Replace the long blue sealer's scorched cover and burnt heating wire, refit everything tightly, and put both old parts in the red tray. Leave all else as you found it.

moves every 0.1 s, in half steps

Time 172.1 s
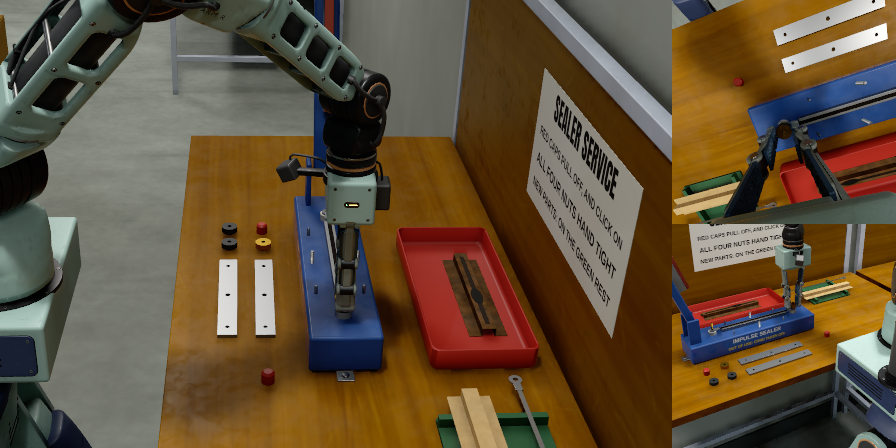C528 R506675534500600500494500600025e455555483

hold
hold
R500500500500520500510
R500498500500544500508
R500498500500576500500
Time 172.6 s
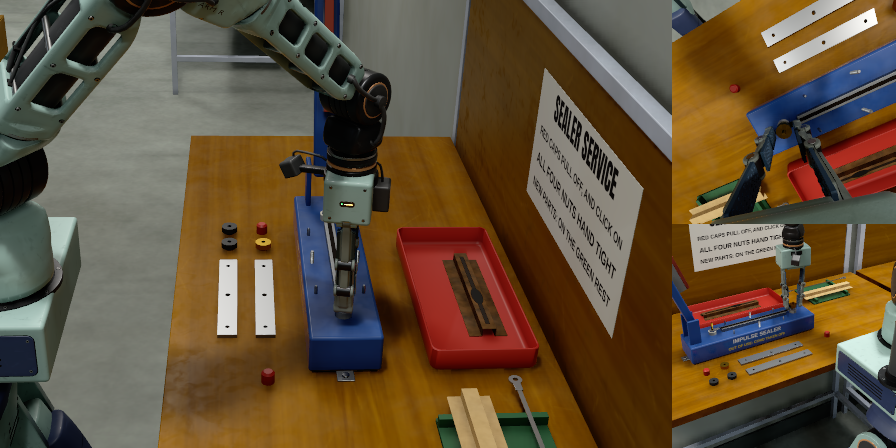C528 R506675534500600500517500599033e454554485

R500500500500602500500
R500500500500614500500
R500500500500616500500
R500500500500616500500
R500500500500618500500
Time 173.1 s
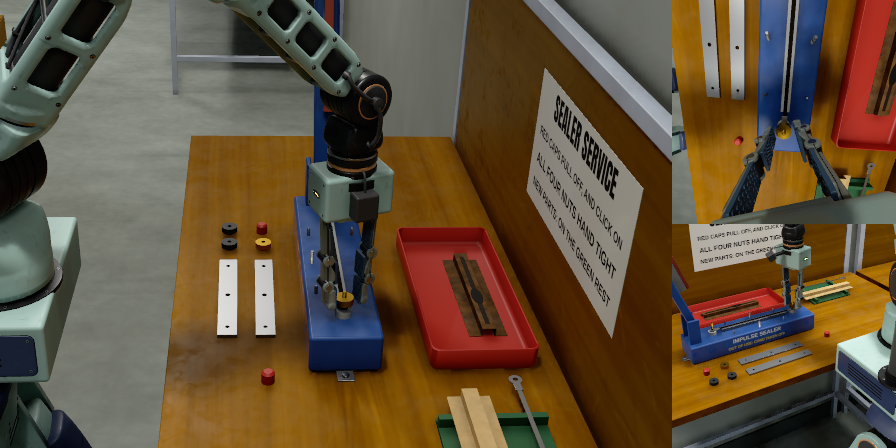C528 R506676534500600500595500532033e451549495

R500500500500616500500
R500500500500614500500
R500498500500616500500
R500500500500616500500
R500500500500618500500
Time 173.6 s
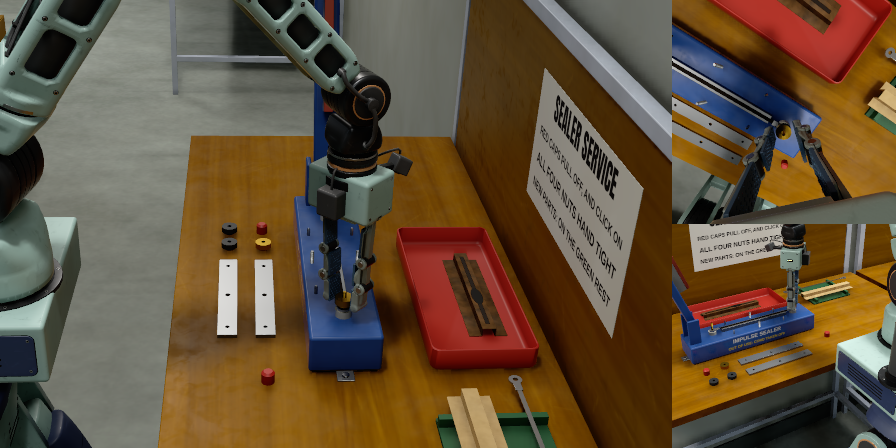C528 R506676534500600500572500430033e448546505

R500500500500618500500
R500500500500616500500
R500500500500618500500
R500500500500618500500
R500500500500616500500e493496520
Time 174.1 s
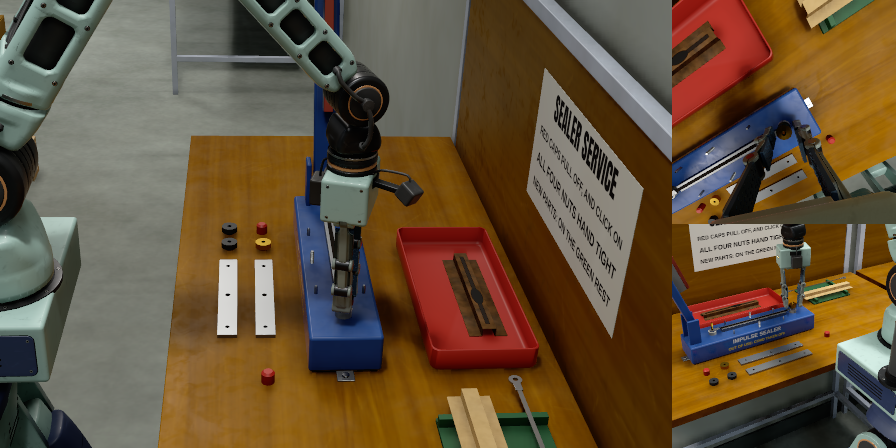C528 R506676534500600500470500405033e446545513

R500500500500616500500
R500500498500616500500
R500500500500616500500
R498500500500616500500
R498500500500618500500
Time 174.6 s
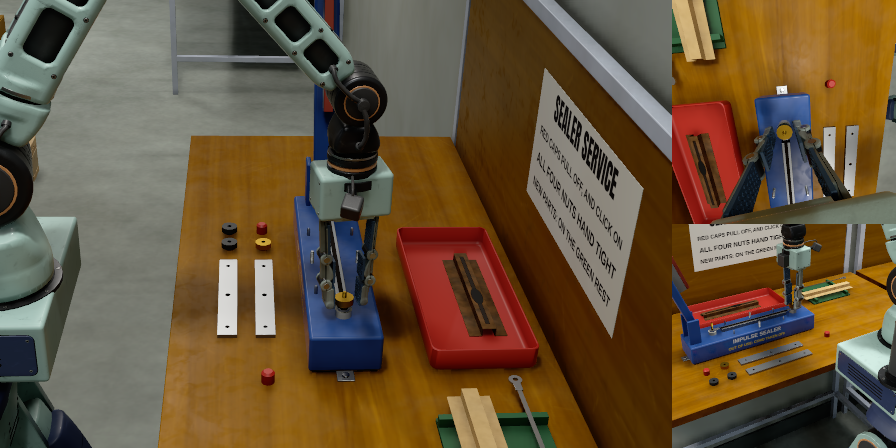C528 R506676534500600500401500484033e444545519

R500500500500616500500
R500500500500614500500
R500500500500616498500
R500502500500616500500
R500502500502606500500
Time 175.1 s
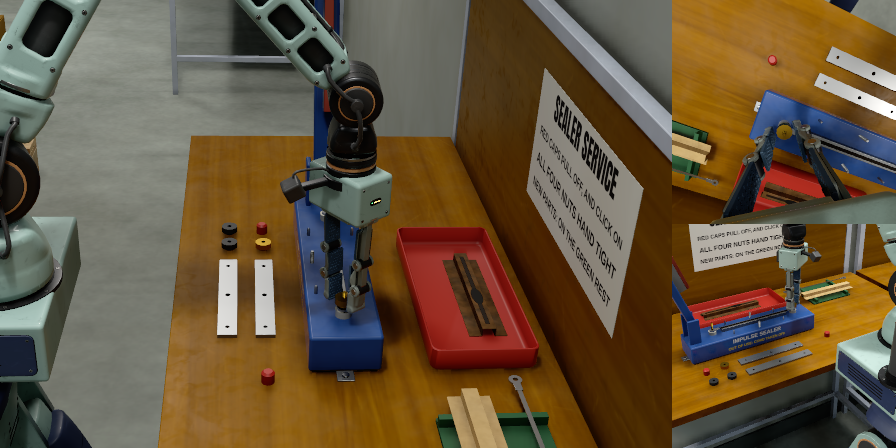C528 R506676534500600500440500580033e442546527

R500500500500566500500
hold
hold
R502502500500500500500
R502500500500498500467
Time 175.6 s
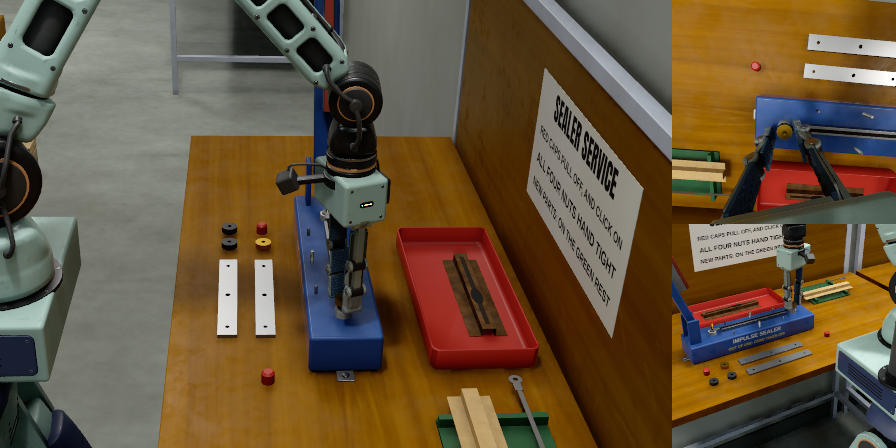C528 R506676534500600500457500590033e442546529

R500500500500480500500
R500500500500458500500
R500500500500426500500
R500500498500398500500e506496468
R500500498500386498500
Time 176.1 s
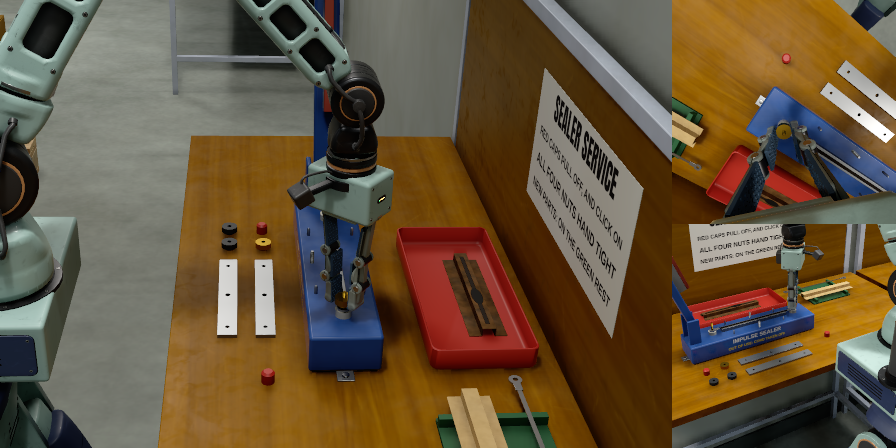C528 R506676534500600500412500547023e443545525

R500500498500384498500
R502500498498384500500
R502500498498384500500
R502500498500382500500
R502500498500382500500
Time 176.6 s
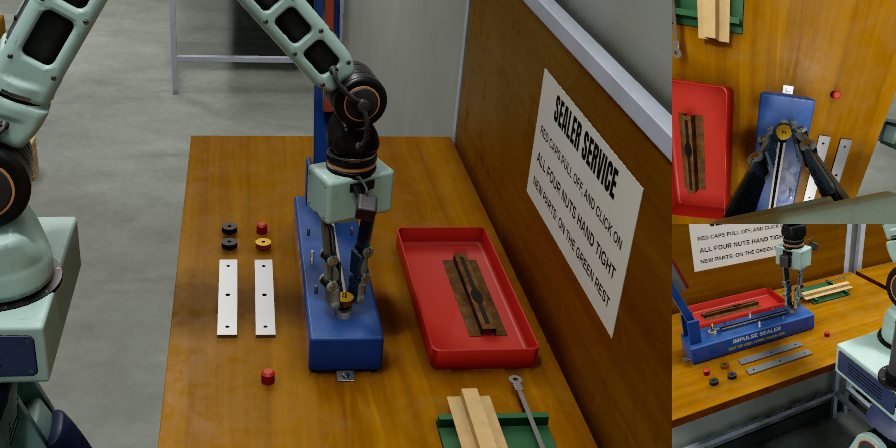C528 R506676534499600500418500443023e444545518

R502500498498382498500
R502500498498382498500
R502500498500384500500
R502500500500384500500
R502500500498384500500e510504467
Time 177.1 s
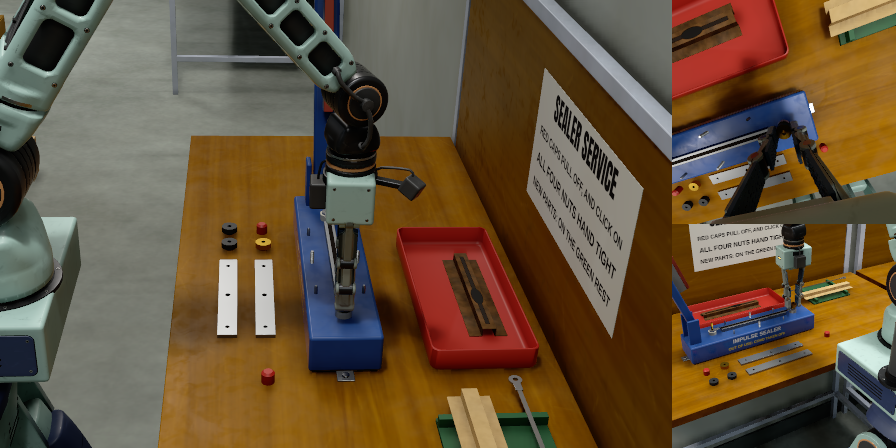C528 R506676534500600500514500401023e446545511

R502500500498382500500
R502500500500382500500
R502500500500384500500
R502500500500384500500
R502500500500382500500
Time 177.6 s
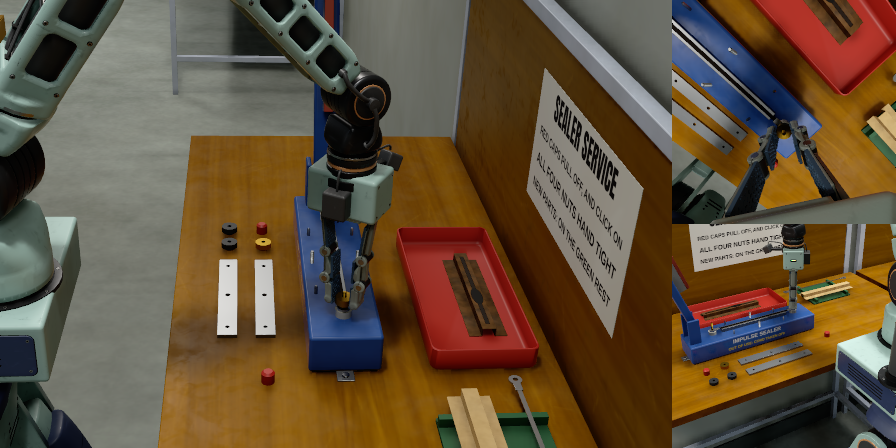C528 R506676534499600500595501468023e449547502

R502500500500382498500
R502500500500384500500
R502500500500384500500
R500500500500382500500
R500500500500382500500
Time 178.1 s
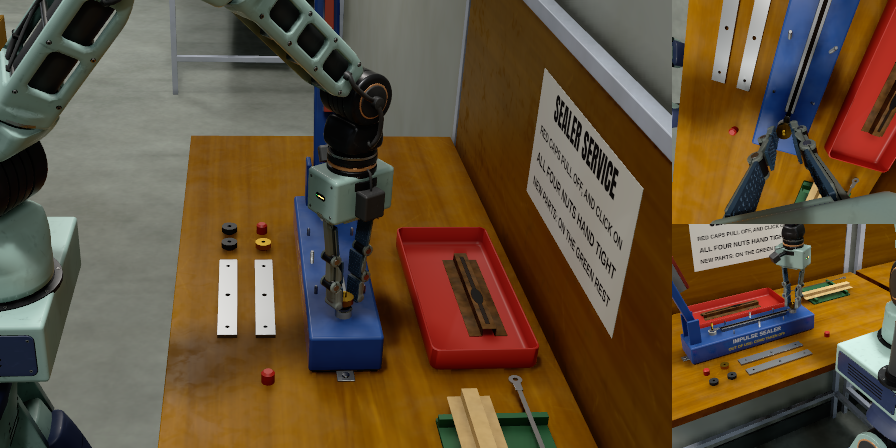C528 R506675534500600500571500570023e451550493

R500500500500382500500e515520455
R500500500500382500500
R500500500500392500500
R500500500500432500500
hold
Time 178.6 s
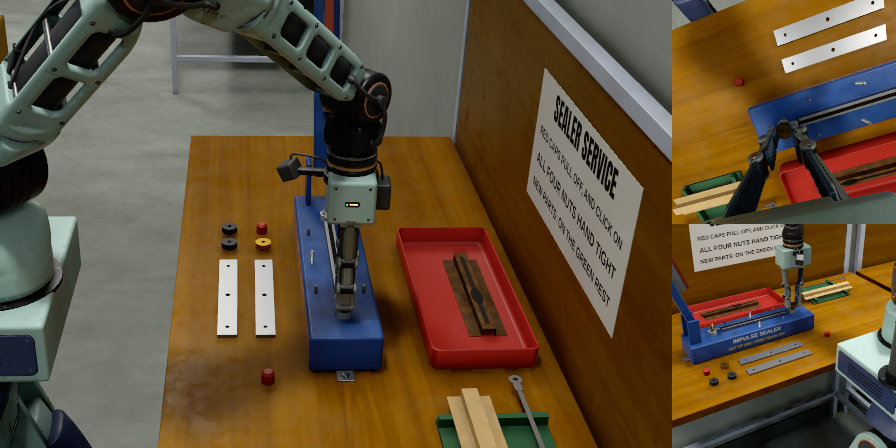C528 R506675534500600500494500600023e455555483

hold
hold
R500500500500518500510
R500500500500542500500
R500500500500572500500
